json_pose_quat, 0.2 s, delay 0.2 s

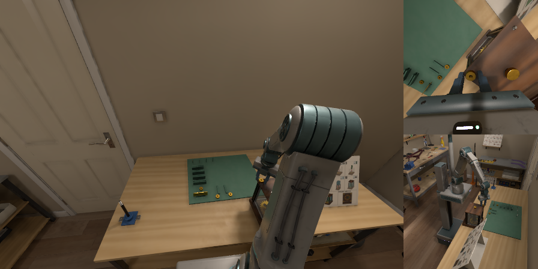R 440 -210 224, 0 0 -100, -69 -73 0, 31. Base. Camera 12 142 811, 83 -7 -55, -9 -100 0
{"arm": {"position": [0.440, -0.210, 0.224], "rotation": [0.002, 0.930, -0.369, 0.000], "gripper": 0.031}, "base": [0.000, 0.000, 0.000]}

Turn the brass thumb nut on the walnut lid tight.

{"arm": {"position": [0.440, -0.209, 0.224], "rotation": [0.002, 0.943, -0.332, 0.001], "gripper": 0.012}}
